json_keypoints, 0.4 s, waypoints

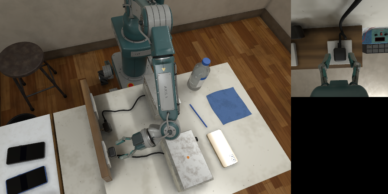R 641 -261 93, 0 -90 -44, 100 0 0, 44. Base. Camera 820 -277 838, -43 21 -88, 32 94 7
{"arm": {"points": [640.9, -152.8, 145.6, 608.3, -260.6, 93.1, 672.7, -260.9, 93.2]}, "base": [0.0, 0.0, 0.000]}

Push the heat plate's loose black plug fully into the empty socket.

{"arm": {"points": [641.2, -153.1, 145.8, 628.5, -260.9, 93.3, 653.0, -261.0, 93.3]}, "base": [0.0, -0.1, 0.000]}
